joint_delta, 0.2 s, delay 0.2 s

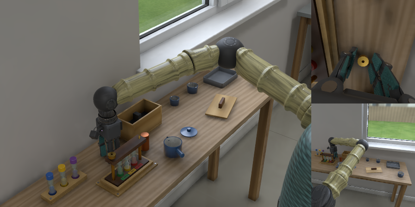R joints 104 22 74 86 103 80 -8, 819 7 20, 0 0 -100, 93 -37 0, 40. Torso joints 412. Camera 11 980 1001, 45 -72 -52, -85 -53 -1

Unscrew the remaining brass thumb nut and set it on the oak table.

R509500503499507507513500
